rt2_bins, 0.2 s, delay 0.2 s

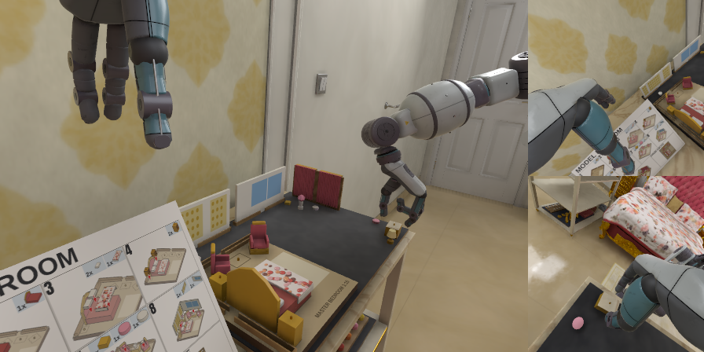R 521 -309 874, 14 4 -99, -95 -28 -15, 30, tips 21 23 153, 22 93 155, 9 54 93. L 463 452 1228, 0 0 -100, -100 0 0, 119, tips 22 14 152, 30 -130 154, 6 -130 154. Base. Camera 130 564 1287, 70 -63 -34, -65 -76 5

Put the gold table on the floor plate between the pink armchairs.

0 128 128 118 128 128 128 189 128 128 128 128 128 128 128 128 128 128 128 128 128 128 128 0 128 128 128 128 128 128 128 128 128 128 128 128
